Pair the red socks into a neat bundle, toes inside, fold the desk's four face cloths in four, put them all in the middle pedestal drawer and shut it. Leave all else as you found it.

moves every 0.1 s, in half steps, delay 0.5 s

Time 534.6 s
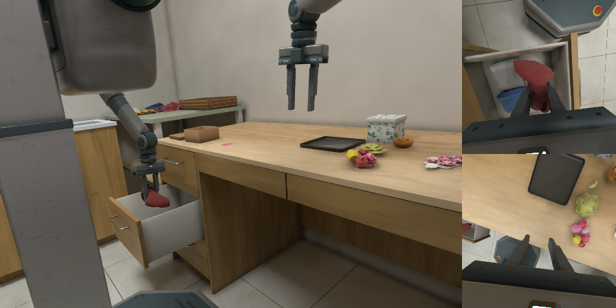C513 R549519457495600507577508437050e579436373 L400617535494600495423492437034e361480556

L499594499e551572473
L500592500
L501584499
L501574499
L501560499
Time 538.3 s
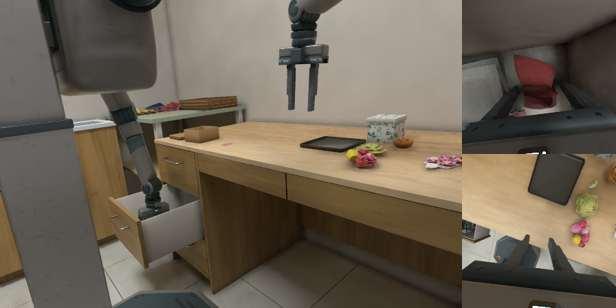C513 R549519457495600507577508437050e579436373 L399663534495600496422494437108e383513542

L501414499
L500410497500500500497e464434538
L499410499500500500496e462432534
L496410499501500499497e458434530
L492410501503500497500e448434523
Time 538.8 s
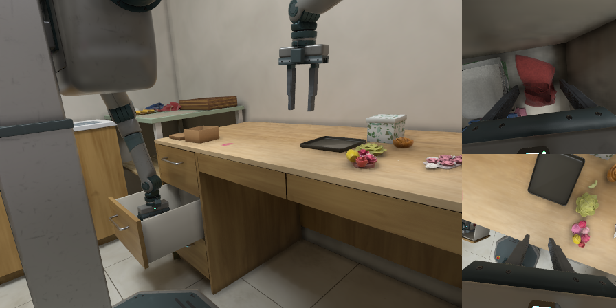C513 R549519457495600507577508437050e579436373 L399658535495600496422494437108e378508546

L490408502504500496497
L489408504505500494500
L488410505505500491497
L485414505508500488500
L482416505509500487497
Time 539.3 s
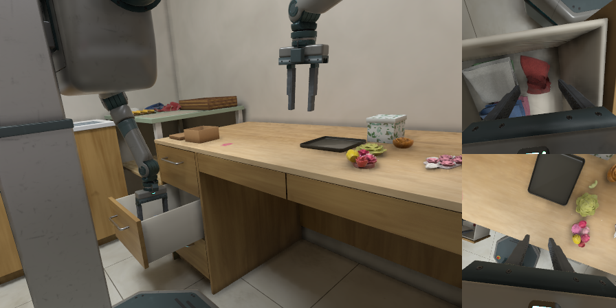C513 R549519457495600507577508437050e579436373 L399639535495600497422494437102e368493553

L479418506515500484500
L476418506517500481497
L472420505520500478500
L473426506520500475497
L480448504514500481500
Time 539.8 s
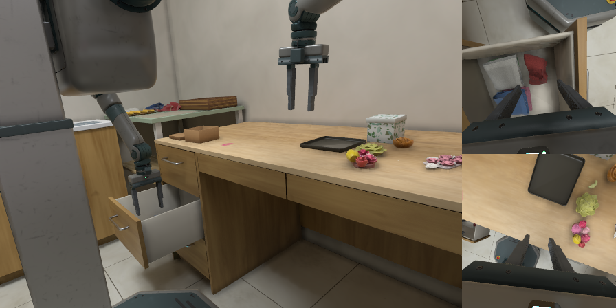C513 R549519457495600507577508437050e579436373 L396620536501600501422502437093e353479554

L490470502506500490497
hold
L500496500501500499497
hold
L499498499500500500497
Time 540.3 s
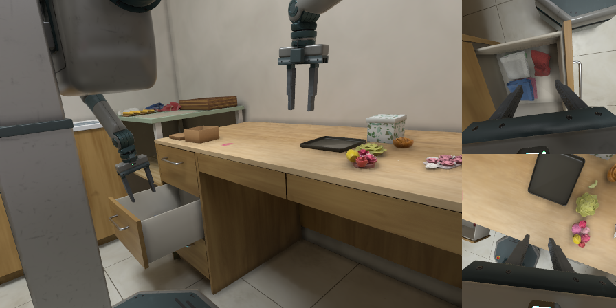C513 R549519457495600507577508437050e579436373 L391604537516598514424521439087e336467548

L500498497
L500498497500500500497
hold
L501498499500500500497
L500498500
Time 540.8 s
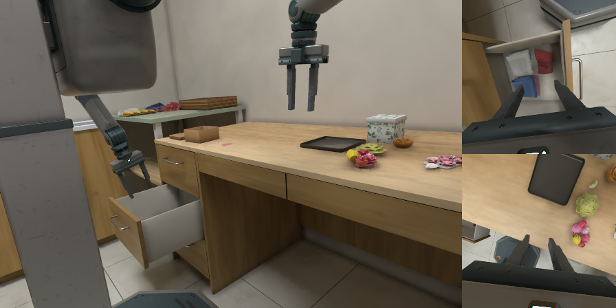C513 R549519457495600507577508437050e579436373 L390602538519597516425525439078e335466548

L500498500500500500497
hold
L499498499500500500497
hold
L500498497500500500497
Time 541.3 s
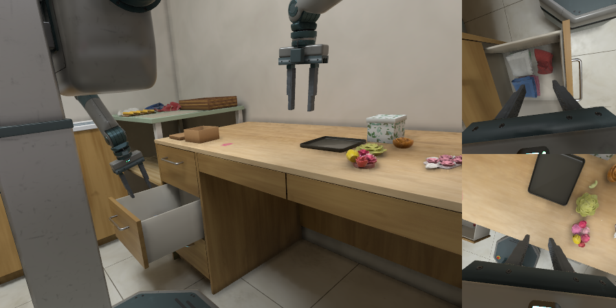C513 R549519457495600507577508437050e579436373 L390602538519597515425524439072e335466548

hold
L500498497500500500497
hold
L499498499500500500497
hold
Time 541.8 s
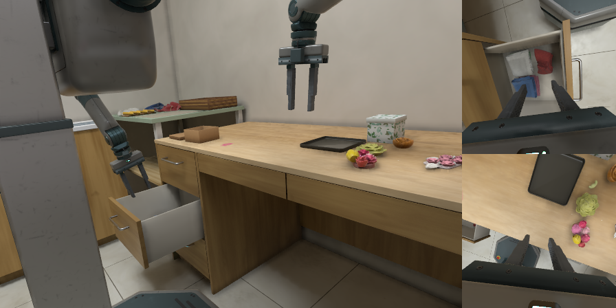C513 R549519457495600507577508437050e579436373 L390602538519597515425524439063e335466548

L500498500503500500497
L501498499
L494496495504500496493
L481490488509500490500
L468486485515500484496
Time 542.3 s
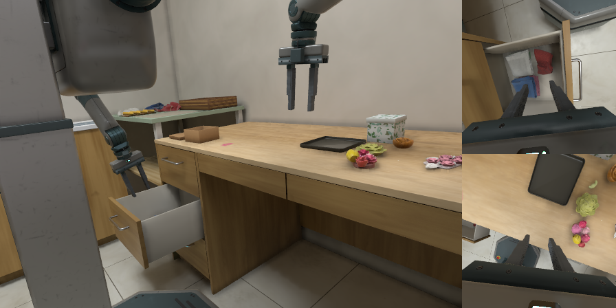C513 R549519457495600507577508437050e579436373 L390602538519597515425524439057e335466548

L462484480517500478500
L458486479518500476497
L457488476518502476500
L457492473518502476497
L456496472518500476500
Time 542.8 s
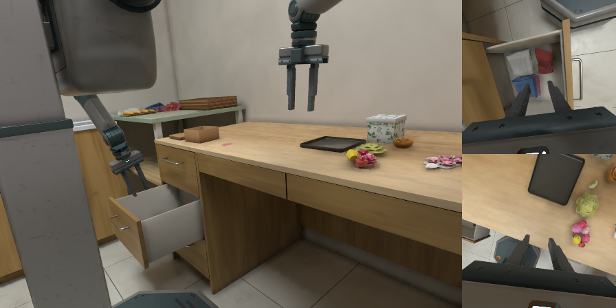C513 R549519457495600507577508437050e579436373 L389601537522596518425529440043e332465546

L454500470518500476500
L451502470520500475500
L451506468520500475495
L448508465518500476500
L457508470516500482500e504558480
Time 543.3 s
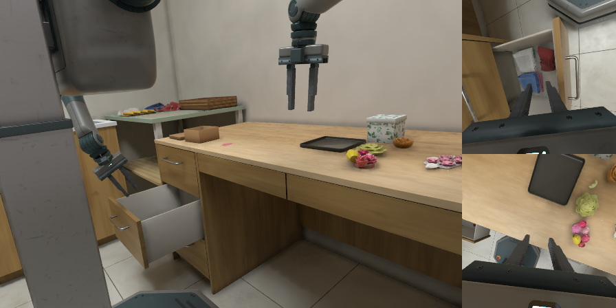C513 R549519457495600507577508437050e579436373 L379599533537588530431548445037e328466543

L472504480511500488500
hold
hold
hold
hold
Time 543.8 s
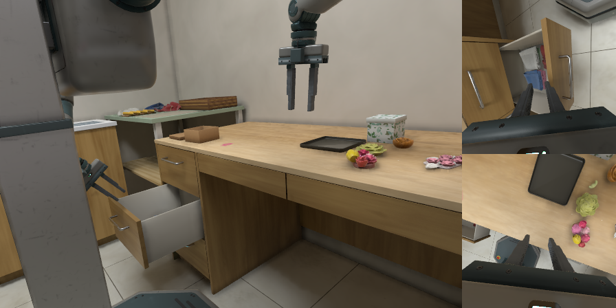C513 R549519457495600507577508437050e579436373 L369601527551575541442566453032e327477538

hold
hold
L501498499
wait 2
L472520483507500493500
L443544468513500485497
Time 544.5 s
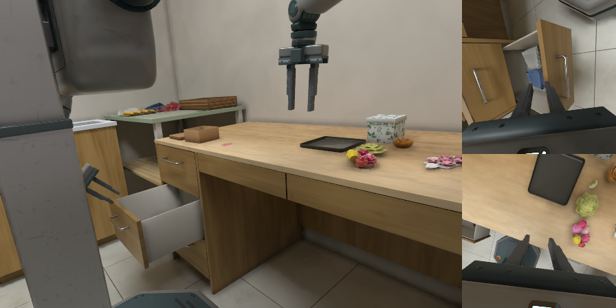C513 R549519457495600507577508437050e579436373 L367601525554572544444570455032e328480537

L434562460517502481500
L444568467516500482500
L468574482512500487500
L484580497508498491500
L498580506
L505576510504498498500e530568460
L512562513
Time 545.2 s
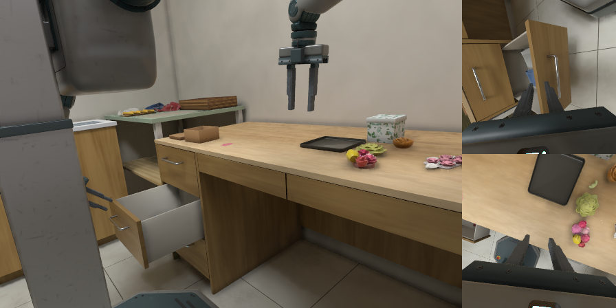C513 R548519457495600507577508437050e579436373 L358610520561562548451578461029e328495529

L521548519
L528536522
L531528525
L528520522
L522514517
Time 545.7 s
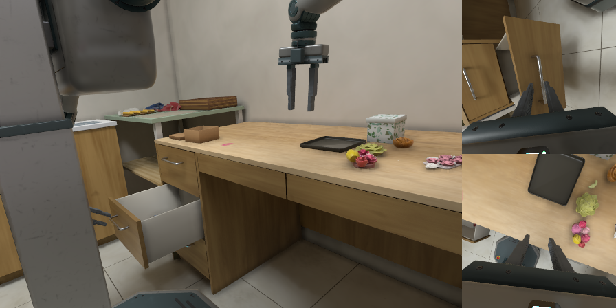C513 R549519457495600507577508437050e579436373 L357627521564557551455582464029e333512518

L515508510
hold
hold
hold
L499498499500500500471
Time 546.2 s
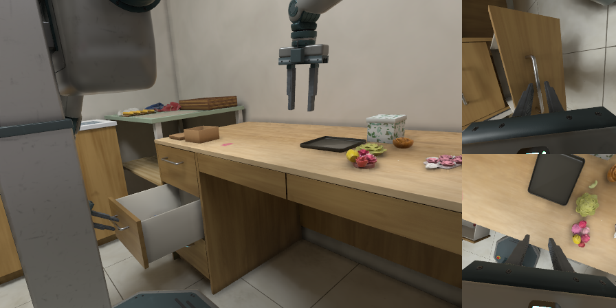C513 R549519457495600507577508437050e579436373 L362633526564557552455582464029e337516518

hold
hold
hold
hold
hold
hold
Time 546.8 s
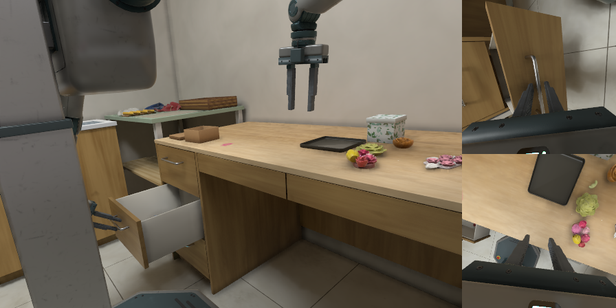C513 R549519457495600507577508437050e579436373 L363633526564557552455582464009e337516518

hold
L503498503
L509498508501502501500
L515498513
L522498520
L530498526
L534498530
L540498536
L543498538
L549498544
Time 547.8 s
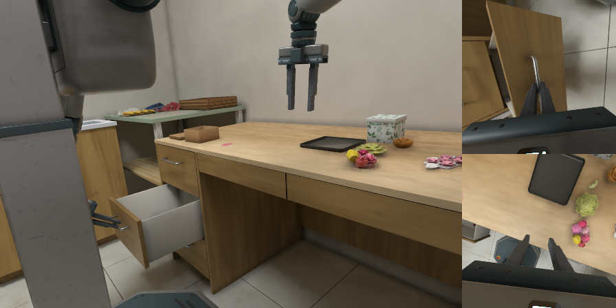C513 R548519457495600507577508437050e579436373 L364633527563558551455582463010e338515519

L554498548
L557498550
L560498553
L563498556
L564498557
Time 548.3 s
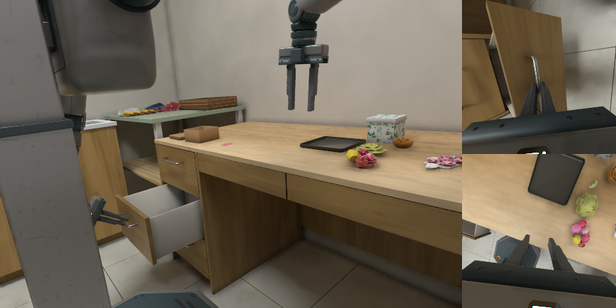C513 R549519457495600507577508437050e579436373 L372633533563558551455581463010e340513523

L567498557
L567498557
L567498557
L566498555
L564498554
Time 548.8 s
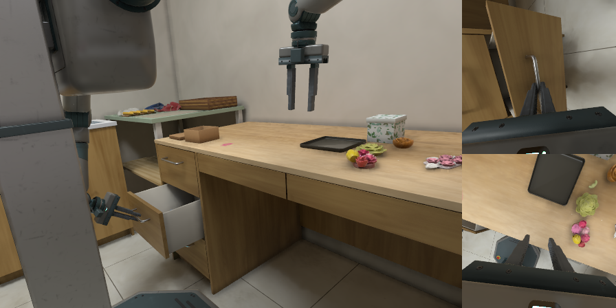C513 R549519456495600507577508437050e579436373 L384633543563558551455581463010e343511528

L561498551
L560498550
L555498546
L552498544
L545498540
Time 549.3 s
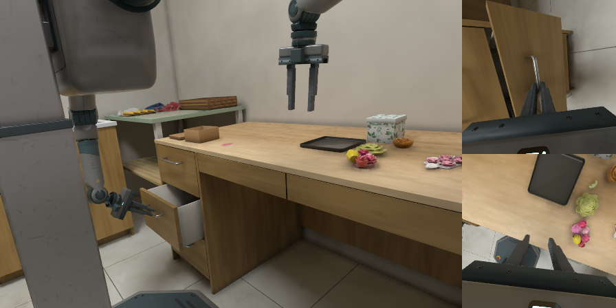C513 R549519457495600507577508437050e579436373 L396633554563558551455581463010e348510532

L540498536
L536498532
L531498528
L528498525
L522498520
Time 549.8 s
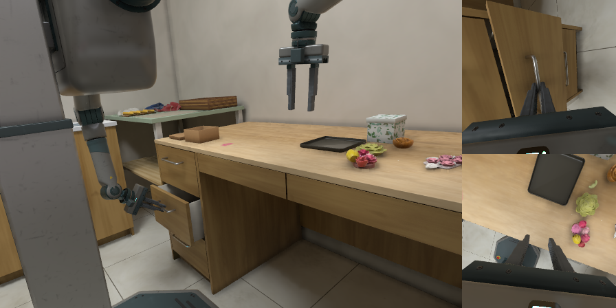C513 R549519457495600507577508437050e579436373 L407633562563558551455581463010e352510535

hold
hold
hold
hold
L507498507
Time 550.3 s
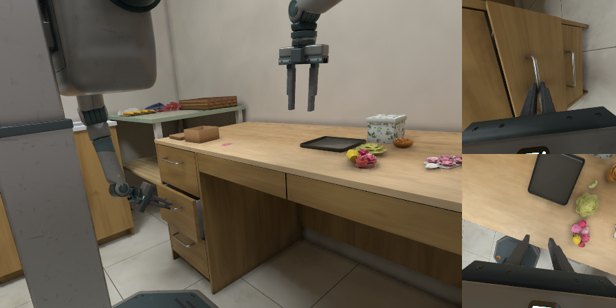C513 R549519457495600507577508437050e579436373 L413633567563558551455581463010e355511536

L510498509
L513498512
L515498513
L516498515
L516498515
L516498515
L515498513
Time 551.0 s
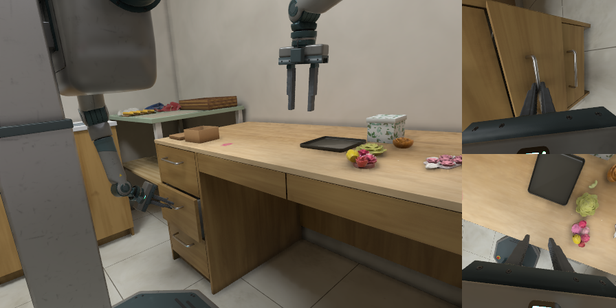C513 R549519457495600507577508437050e579436373 L414633568564558551455582463010e356511536

L515498513
L514498515
L514498515
L514498515
L514498515
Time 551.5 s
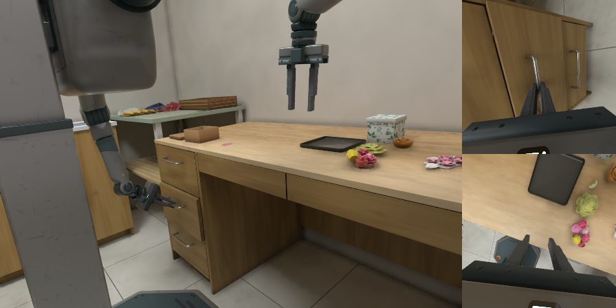C513 R549519457495600507577508437050e579436373 L416633570564558551455582463010e357511536

L514498515
L514498515
L514498515
L514498515
L517498517
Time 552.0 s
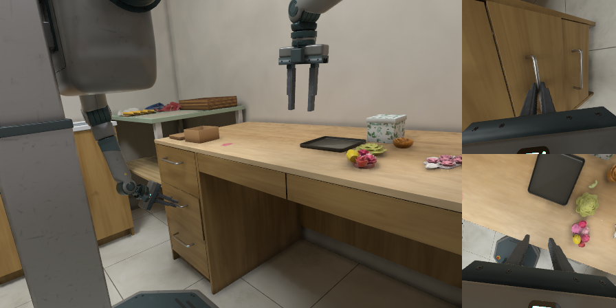C513 R549519456495600507577508437050e579436373 L419633572564558551455582463010e358511537

L518498519
L500498500500500500500
hold
hold
hold
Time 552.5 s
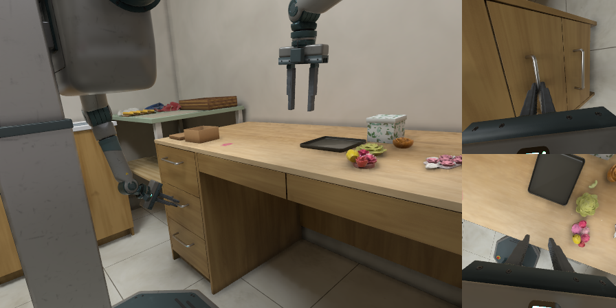C513 R548519456495600507577508437050e579436373 L419633572564558551455581463010e358511537

hold
L501498498501500498510
L501498498501500498518
hold
L499496499
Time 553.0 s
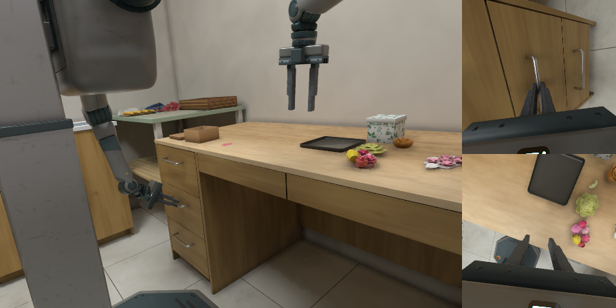C513 R549519457495600507577508437050e579436373 L419633572563558551455581463010e358511537

hold
L497496497
L494492495
L488488489
L481480483
L473472476500500500503
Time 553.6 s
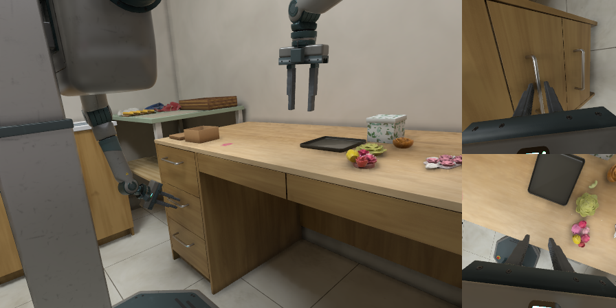C513 R549519457495600507577508437050e579436373 L419633572564558551456582463028e358511537

L467466471
L461462468500500500509
L461462466
L460460464499502501510
L459458459497502503500
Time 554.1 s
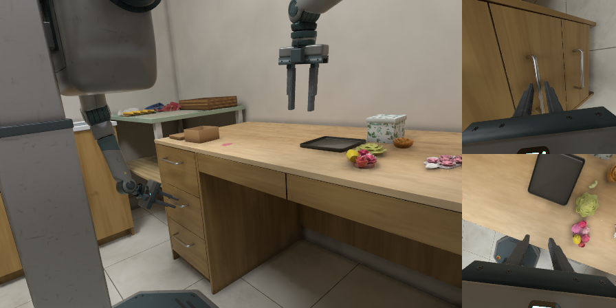C513 R549519457495600507577508437050e579436373 L417631570564558551455581463029e355509537

L458454454498502506510e465452512
L454452446496500507500
L452448442493500507510
L451446435492500509500
L448442432492500509510
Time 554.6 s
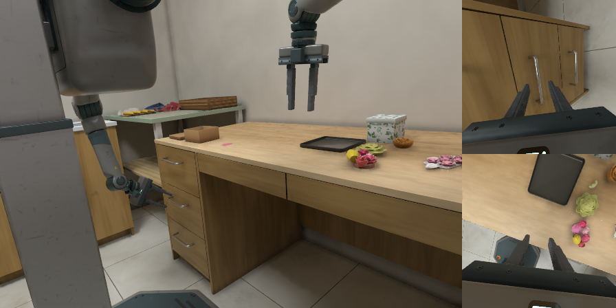C513 R549519457495600507577508437050e579436373 L409624564563559550455581463050e346501539

L446440428492500512500
L447442430492500512500
L461458447492502509500
L481476470
L495490490
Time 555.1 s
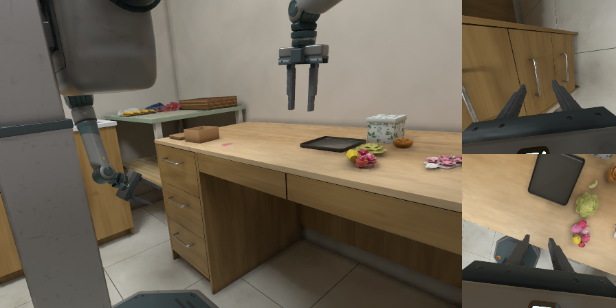C513 R549519457495600507577508437050e579436373 L399614552559565548450576459080e338489541

hold
hold
hold
hold
hold
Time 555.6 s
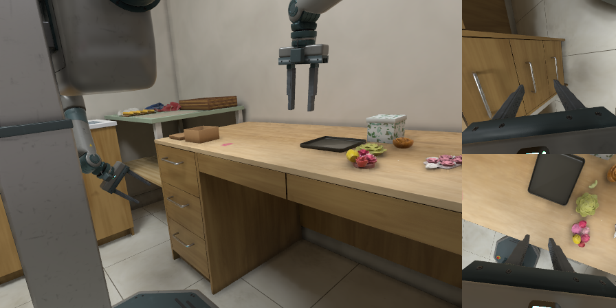C513 R549519457495600507577508437050e579436373 L391605541555571544445571456080e332480541

hold
hold
hold
hold
hold
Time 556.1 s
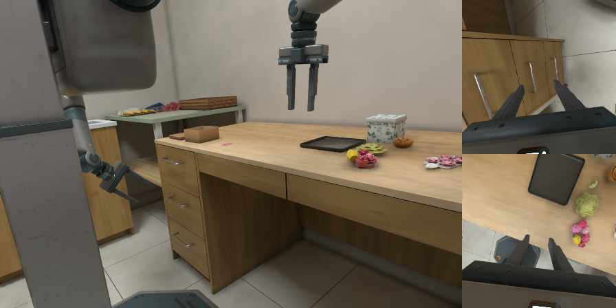C513 R549519457495600507577508437050e579436373 L391605541555571544445571456080e332480541

hold
hold
hold
hold
hold
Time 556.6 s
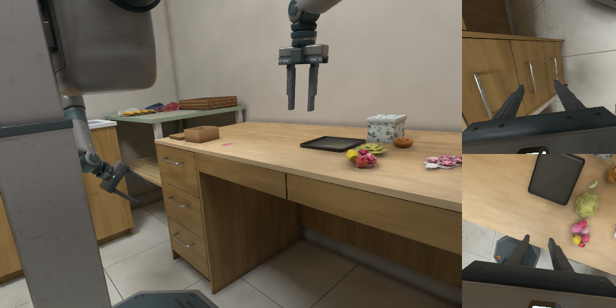C513 R549519457495600507577508437050e579436373 L391605541555571544445571456080e332480541

done
